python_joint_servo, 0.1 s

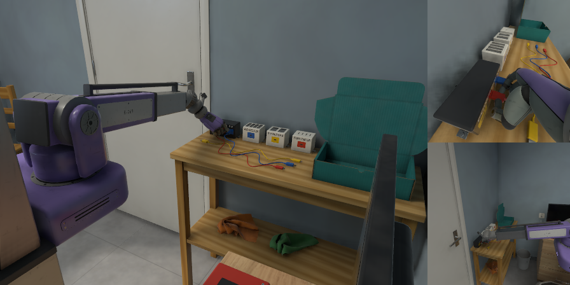R joints -11 80 225 -41 -66 127, 843 40 25, 51 8 -86, -2 -99 -11, 0, tips 17 35 104, 19 61 104, 7 33 70, -8 29 64, -17 30 57. Torso joints 622. Base. Camera -327 -650 531, 79 49 -38, 52 -85 -1
arm.servo_j([-0.196, 1.397, 0.225, -0.718, -1.151, 2.218])
arm.gripper.move(0.000)
arm.move_thumb(0.017, 0.035, 0.104)
arm.move_index(0.019, 0.061, 0.104)
arm.move_middle(0.007, 0.033, 0.070)
arm.move_ring(-0.008, 0.029, 0.064)
arm.move_little(-0.017, 0.030, 0.057)
torso.move(0.622)
base.move(0.000, 0.000, 0.000)

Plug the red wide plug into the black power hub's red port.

arm.servo_j([-0.190, 1.426, 0.251, -0.651, -1.277, 2.095])
arm.move_thumb(0.023, 0.057, 0.088)
arm.move_index(0.023, 0.040, 0.089)
arm.move_ring(-0.008, 0.029, 0.063)
arm.move_little(-0.016, 0.031, 0.057)
